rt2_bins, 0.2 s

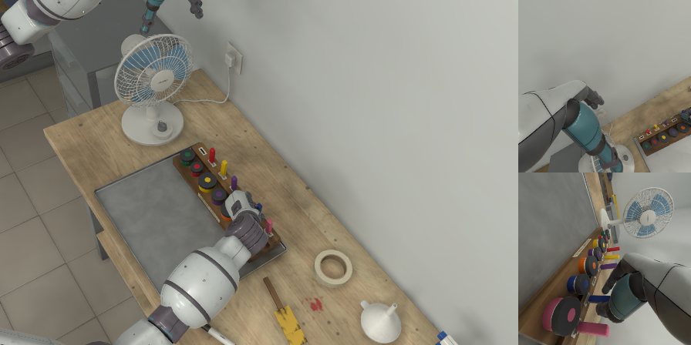R 892 -233 101, 70 2 -72, 3 100 6, 10, tips 22 36 153, 23 79 155, 9 54 88. L 817 92 581, 0 0 -100, -100 0 0, 119, tips 21 14 152, 30 -130 154, 6 -130 154. Base. Camera 283 -814 1371, 44 43 -79, 79 -60 12

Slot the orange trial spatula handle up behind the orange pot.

0 123 128 135 128 128 128 237 127 129 128 128 128 128 128 127 129 128 128 128 128 128 128 0 128 128 128 128 128 128 128 128 128 128 128 128
